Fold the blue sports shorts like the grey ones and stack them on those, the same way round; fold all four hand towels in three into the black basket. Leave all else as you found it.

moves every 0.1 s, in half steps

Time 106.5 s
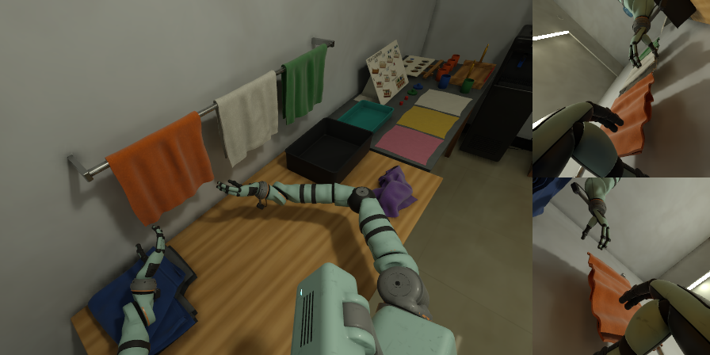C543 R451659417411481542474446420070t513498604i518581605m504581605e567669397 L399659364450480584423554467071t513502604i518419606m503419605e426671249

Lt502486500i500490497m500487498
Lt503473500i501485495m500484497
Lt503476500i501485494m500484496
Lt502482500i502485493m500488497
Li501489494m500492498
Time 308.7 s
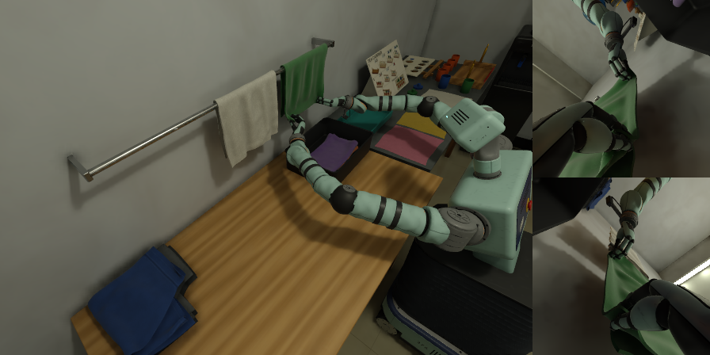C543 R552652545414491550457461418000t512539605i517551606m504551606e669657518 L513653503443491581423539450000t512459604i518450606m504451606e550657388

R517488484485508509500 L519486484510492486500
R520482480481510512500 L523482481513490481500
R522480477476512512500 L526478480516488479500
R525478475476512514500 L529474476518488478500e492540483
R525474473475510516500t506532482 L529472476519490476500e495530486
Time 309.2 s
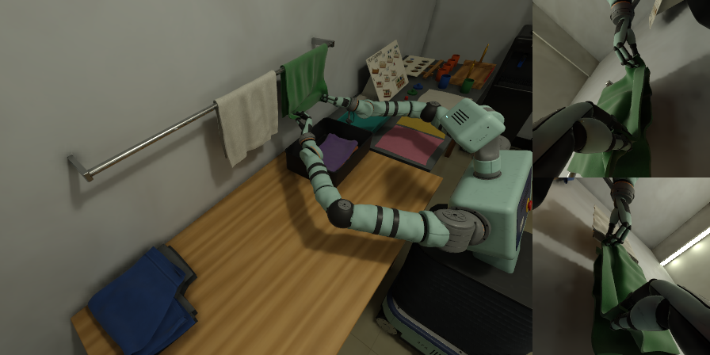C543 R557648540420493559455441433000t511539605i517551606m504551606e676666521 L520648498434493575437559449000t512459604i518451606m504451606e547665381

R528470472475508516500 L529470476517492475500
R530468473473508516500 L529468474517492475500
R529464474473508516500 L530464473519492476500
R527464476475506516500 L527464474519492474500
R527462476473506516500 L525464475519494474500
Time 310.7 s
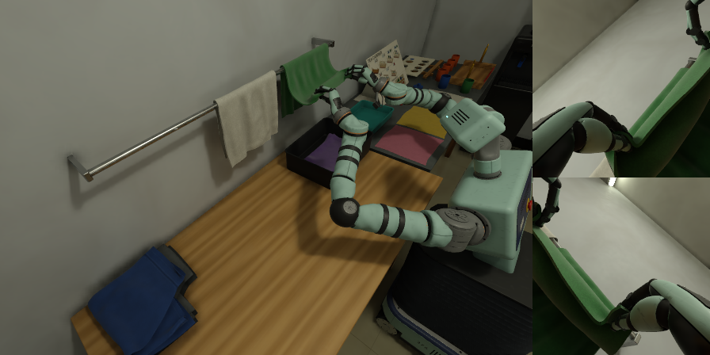C543 R577615521419522554474403501000t510540604i517549606m504551606e683656522 L541615481439522576504597475000t511460604i518452606m505450607e547655375

R531440477470496505500 L524440471507506471500
R531442477470494505500e501470494 L524442469507506471500
R533442477473492501500e508466494 L526442470505508472500
R535442476478492498500e510462492 L526442470502508478500
R538438475482490497500 L529440466499508481500
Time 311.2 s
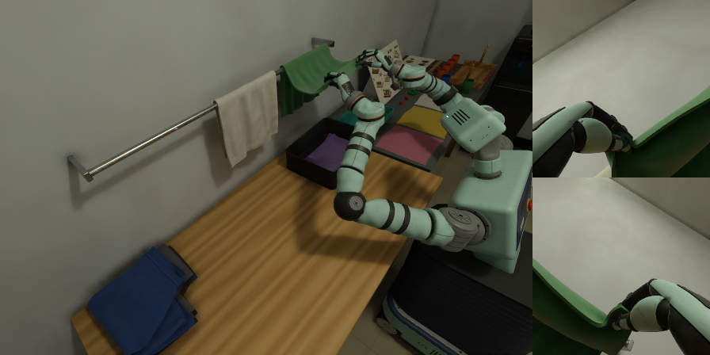C543 R584600513415533540474406523000t510540604i517549606m504550606e684647520 L548600474452533581525594477000t511460604i518452606m505450607e549646374

R538436475485488496500 L530438464496512484500
R539436471485488494500 L532436465495512486500
R539438469487488493500 L532436463495512486500e515458489
R541438469487488495500 L535438461493512486500e516458486
R541440469487488495500 L537442462494512484500e517462490
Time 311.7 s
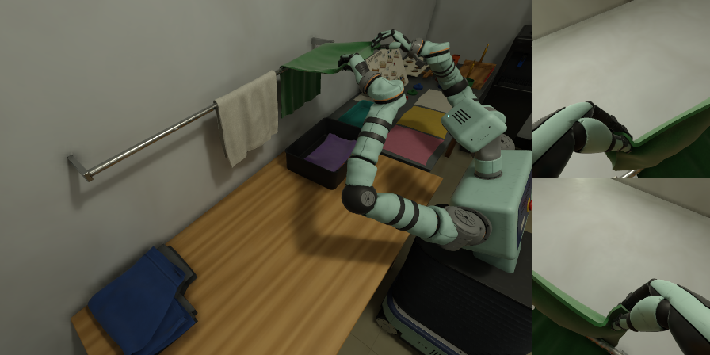C543 R594584505413542525466411532000t510540604i517549606m504550606e688636517 L557584465467542584535589469000t511460604i518452606m505450607e553635370

R541448467486488492500 L537448462496512484500
R542452465486488492500 L537452460495512486500
R545456462489490495500 L542458457495508488500
R550460459491494496500 L544462456495506488500
R551464455489496493500 L547464454494504490500
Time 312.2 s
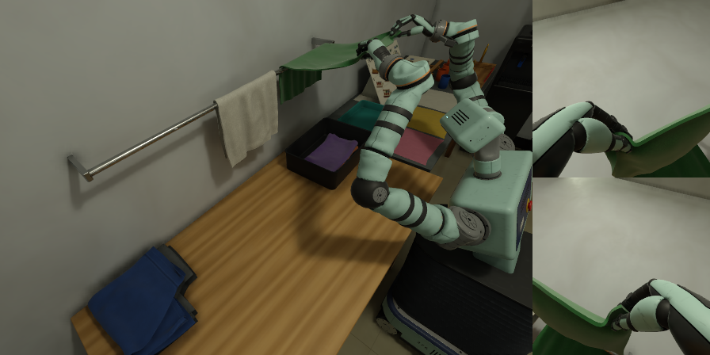C543 R604574496414549513459417537000t510540604i517549606m504550606e691627513 L567574456479549585542583462000t511460604i518452606m505450607e557626368

R551468455489496493500 L549468453494504490500
R548472459491496494500 L547474454496504491500
R545478462493496496500 L543478460496504491500
R537484468493498496500 L533484467496504493500
R526488478495498497500 L524488477497502495500
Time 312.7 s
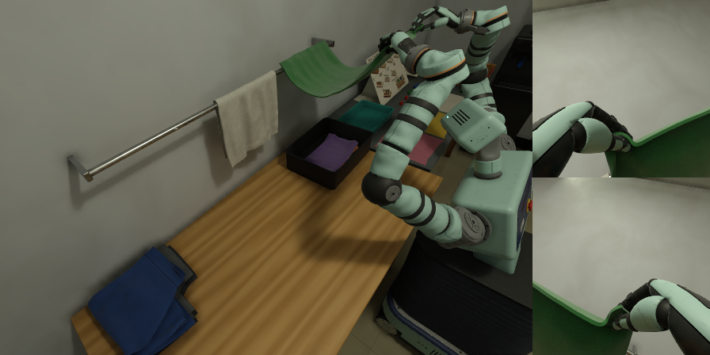C543 R617568485416554505453423543000t510540604i517549606m504550606e695621508 L580568444487554583547577457000t511460604i518452606m504450607e562620364

R513494489 L514492487
hold
R502496499
hold
hold
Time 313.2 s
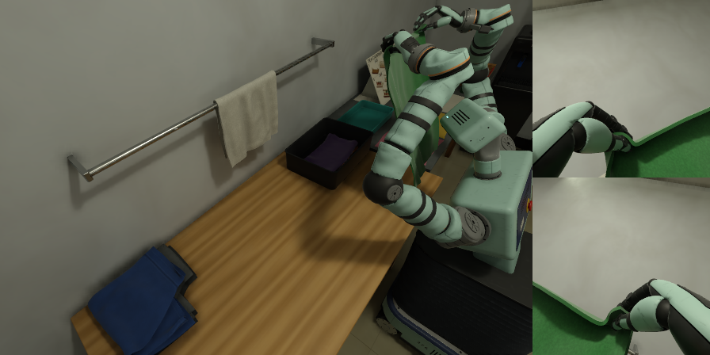C543 R618568484416554504452423543000t510540604i517549606m504550606e695620508 L580568443488554583548577457000t511460604i518452606m504450607e563619364

hold
hold
hold
hold
hold
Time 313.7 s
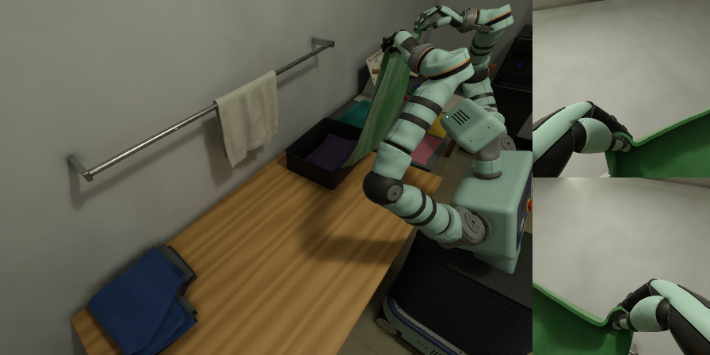C543 R617568484416554504453423543000t510540604i517549606m504550606e695620508 L580568443488554583548577457000t511460604i518452606m504450607e563619364

hold
hold
hold
hold
hold
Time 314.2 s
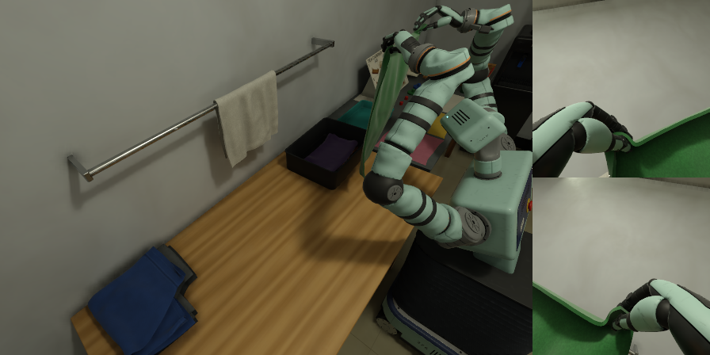C543 R618568484416554504453423543000t510540604i517549606m504550606e695620508 L581568443488554583548577457000t511460604i518452606m504450607e563619364

hold
hold
hold
hold
hold
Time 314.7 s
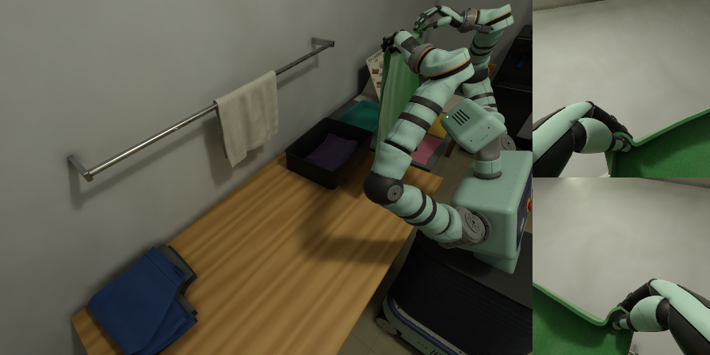C543 R618568484416554504453423543000t510540604i517549606m504550606e695620508 L581568443488554583548577457000t511460604i518452606m504450607e563619364

hold
hold
hold
B498504500
B495511500
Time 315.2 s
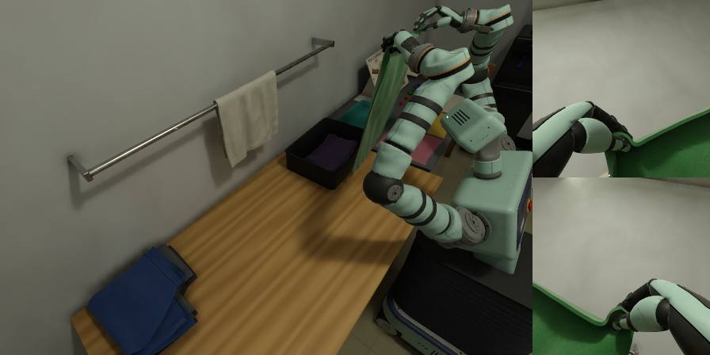C543 R618568484416554504453423543000t510540604i517549606m504550606e695620507 L581568443487555583547577457000t511460604i518452606m504450607e562619363

B491519500
B488527501
B484534501
B481541501
B479547501
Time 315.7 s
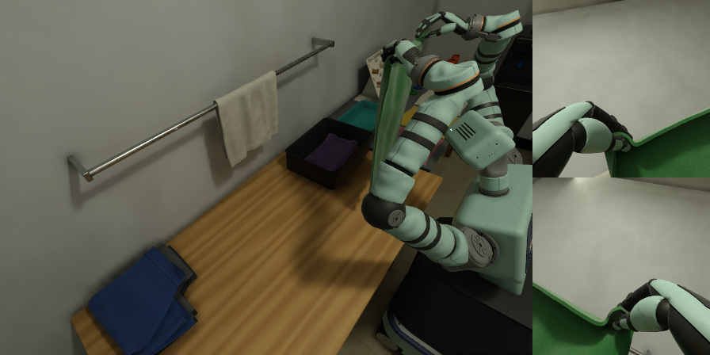C543 R611568463416554504452423543000t510540604i517549606m504550606e689620490 L574568423487554583548577457000t511460604i518452606m504450607e557619346

B476552501
B474556501
B473559501
B472561502
B472562502
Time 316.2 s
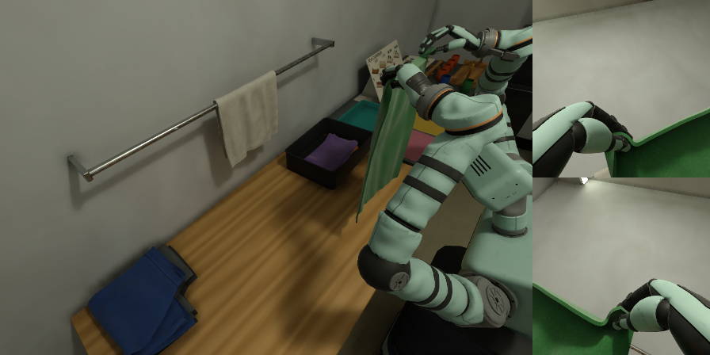C543 R599568429416554504452423543000t510540604i517549606m504550606e678620457 L563568388487554583548577457000t511460604i518452606m504450607e546619312

B472561501
B473560501
B474557501
B476552501
B478548501
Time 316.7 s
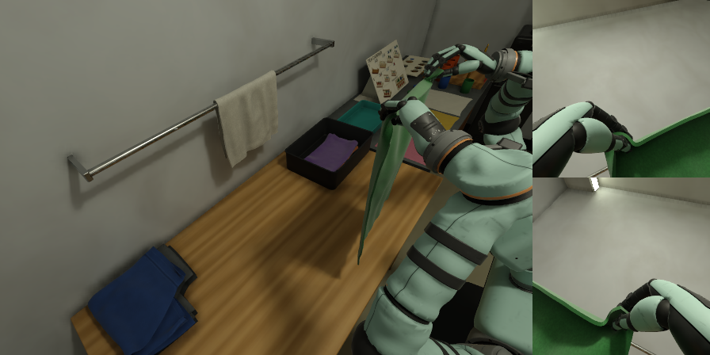C543 R588568395416554504452423542000t510540604i517549606m504550606e667620423 L552568354487554583548577458000t511460604i518452606m504450607e536619278

B481542501
B484536501
B487529501
L505498503 B490521501
B494512500
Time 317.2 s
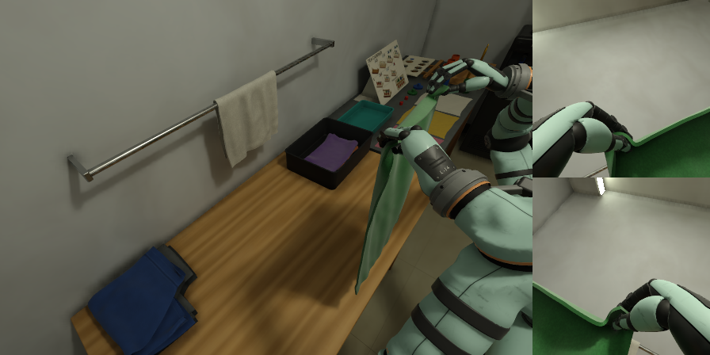C543 R582568377416554503452423542000t510540604i517549606m504550606e660620404 L546568336486554583548577458000t511460604i518452606m504450607e530619258

hold
hold
hold
hold
hold
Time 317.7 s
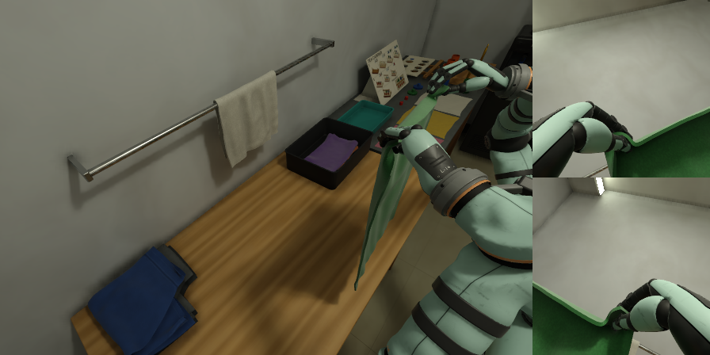C543 R583568378416554503452423542000t510540604i517549606m504550606e660620403 L546568337486554583548577457000t511460604i518452606m504450607e529619257

hold
hold
hold
hold
hold
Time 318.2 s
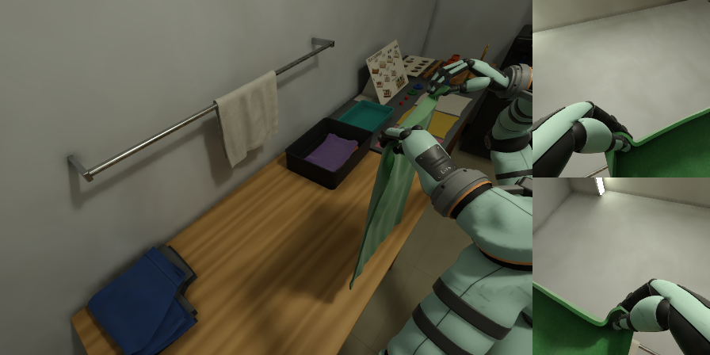C543 R583568378416554503452423542000t510540604i517549606m504550606e660620403 L546568337486554583548577458000t511460604i518452606m504450607e529619257

hold
R503496497
hold
hold
hold
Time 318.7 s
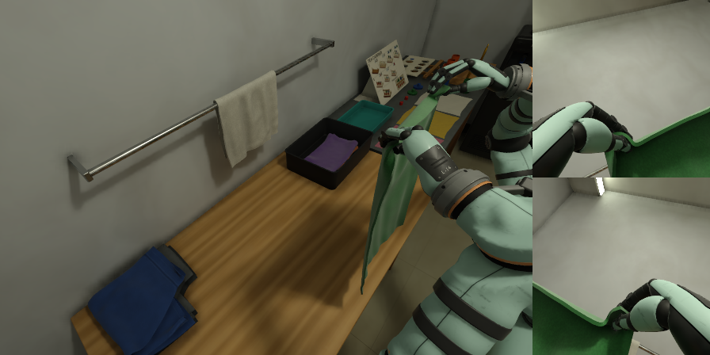C543 R583568378416554503452423542000t510540604i517549606m504550606e660620403 L546568337486554583548577458000t511460604i518452606m504450607e529619257

hold
hold
hold
hold
hold
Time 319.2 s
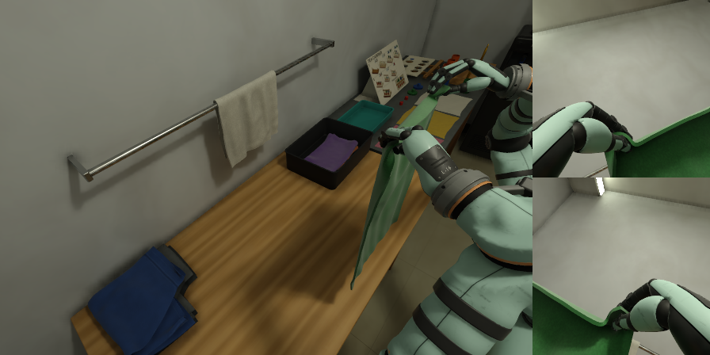C543 R583568378416554503452423542000t510540604i517549606m504550606e660620403 L546568337486554583548577458000t511460604i518452606m504450607e529619257

hold
hold
hold
hold
hold
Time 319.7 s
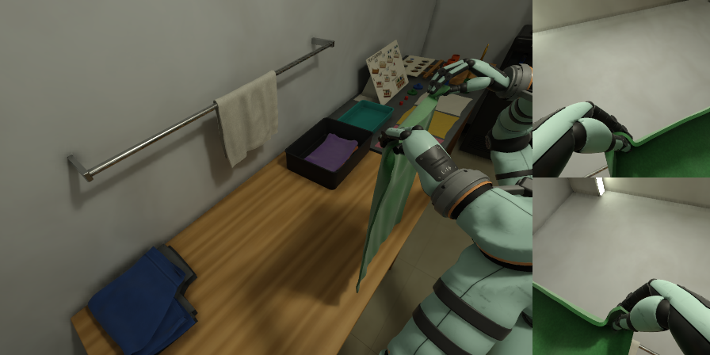C543 R583568378416554503452423542000t510540604i517549606m504550606e660620403 L546568337486554583548577458000t511460604i518452606m504450607e529619257

hold
hold
hold
hold
hold
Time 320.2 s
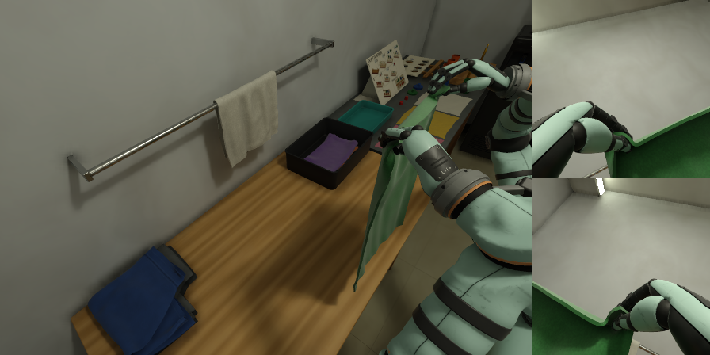C543 R583568378416554503452423542000t510540604i517549606m504550606e660620403 L546568337486554583548577458000t511460604i518452606m504450607e529619257

hold
hold
hold
hold
hold
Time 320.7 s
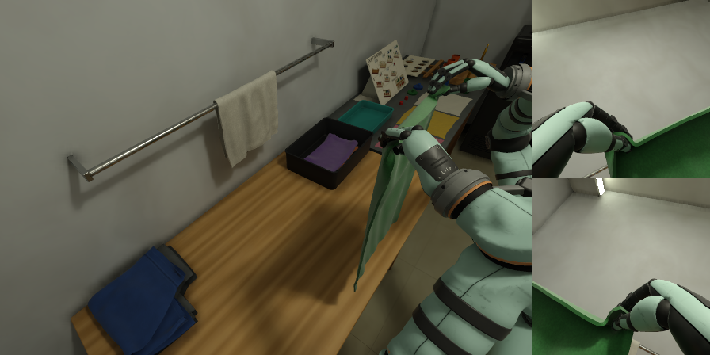C543 R583568378416554503452423542000t510540604i517549606m504550606e660620403 L546568337486554583548577458000t511460604i518452606m504450607e529619257

hold
hold
hold
hold
hold
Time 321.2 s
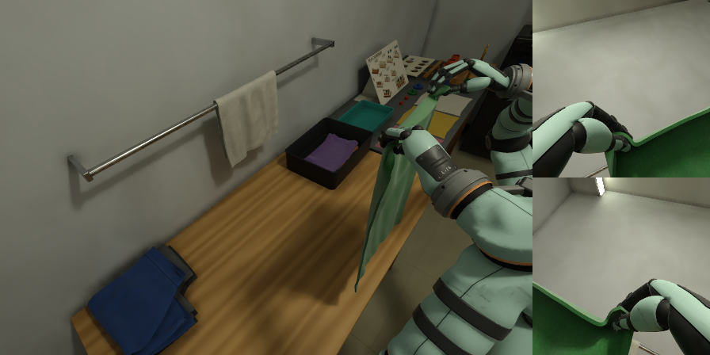C543 R583568378416554503452423542000t510540604i517549606m504550606e660620403 L546568337486554583548577458000t511460604i518452606m504450607e529619257

hold
hold
hold
hold
hold
R502508499 L502508499
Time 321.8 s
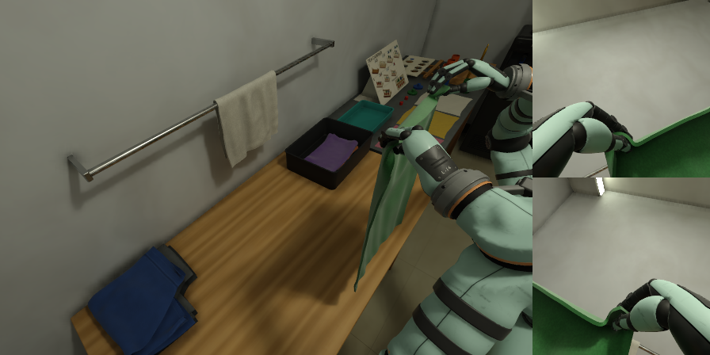C543 R583568378416554503452423542000t510540604i517549606m504550606e660620403 L546568337486554583548577458000t511460604i518452606m504450607e529619257

R502520499499500498500 L502520499497500497500
R502532499495500495500 L500532498495500495500
R502542500494502492500 L500542498495502495500
R502550500494502492500 L498548500494502492500
R502552500494502492500 L498550500492500492500
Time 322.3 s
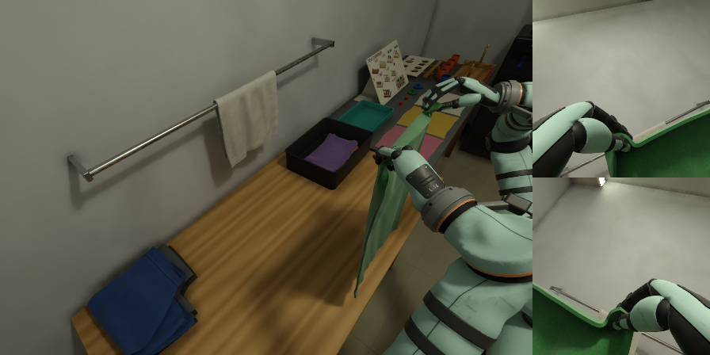C543 R583579378419558502449427546000t510540604i517549606m504550606e664624406 L546579337490558581551573454000t511460604i518452606m504450607e526623253

R502550500492502492500 L498552501492500492500
R500550502492500490500 L495550503492502492500
R495548503494500492500 L493548504493502494500
R492546508496500493500 L489546510493500494500
R485544517496500493500 L481544516495500495500
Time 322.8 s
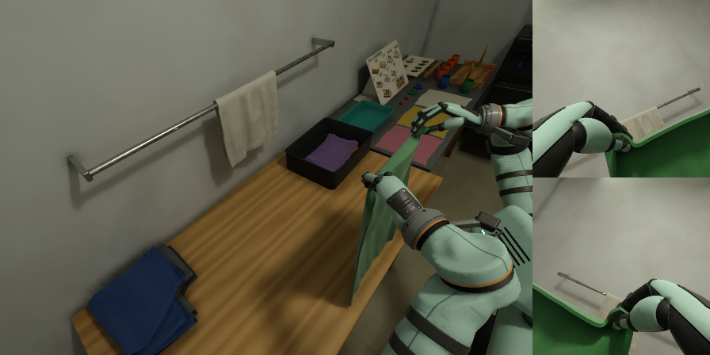C543 R581594379423563499445434550000t510540604i517549606m504550606e668629409 L544594339494564577556566450000t511460604i518452606m504450607e523629249

R478542523495500495500 L476542521495500497500
R473542524497500495500 L474542522495500497500
R473540524497500495500 L473540524497500497500
R476538523497502495500 L474538522497500497500
R476538523 L476538523495500497500
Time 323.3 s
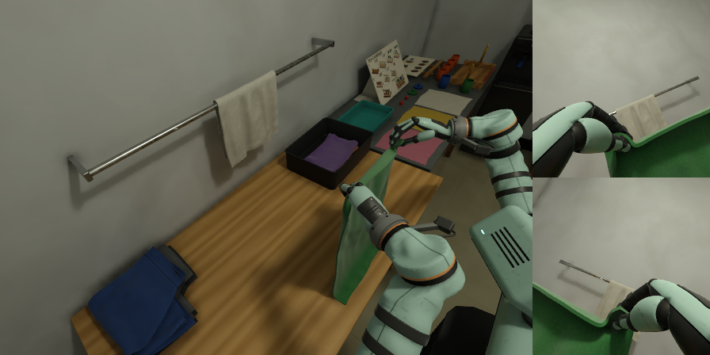C543 R574606386426567496442438553000t510540604i517549606m504550606e668635412 L537606346497567575558562447000t511460604i518452606m504450607e520636249

R476538523497500497500 L476538523497498497500
R475538525497500495500 L473538524497498497500
R475538527497502495500 L473538524497500497500
R473538526497502495500 L473536524497500497500
R473536524 L473536524495498497500
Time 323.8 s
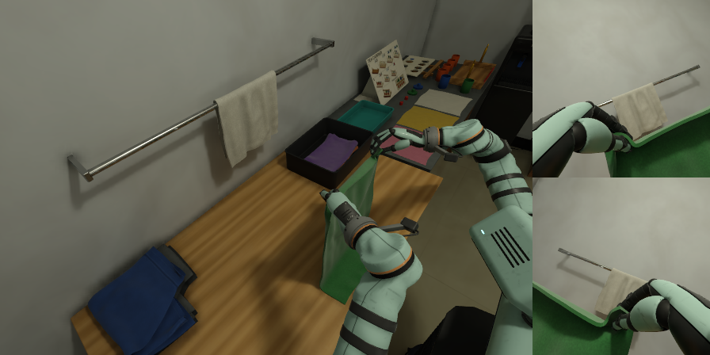C543 R566618394428570495440442555000t510540604i517549606m504550606e666641415 L529618353498569572560559445000t511460604i518453606m504450607e517641251

R473536526499500496500 L471536526
R473536526497500495500 L471534526497500497500
R473534526497502497500 L471534526497500497500
R470534527499502498500 L471534526497498497500
R470534529499502496500 L470534527497498497500
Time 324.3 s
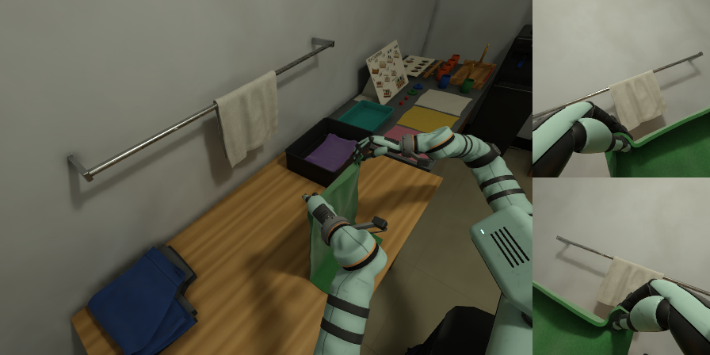C543 R557629401431572494438445557000t510540604i517548606m504550606e662647417 L520629361500572569562554443000t511460604i518453606m504450607e515647255

R470532527497500495500 L468532529497498497500
R470532529497500495500 L468532527496500499500
R470528527 L471530526496500499500
R473524524499502498500 L471526524497498497500
R481518518499502498500 L479518519
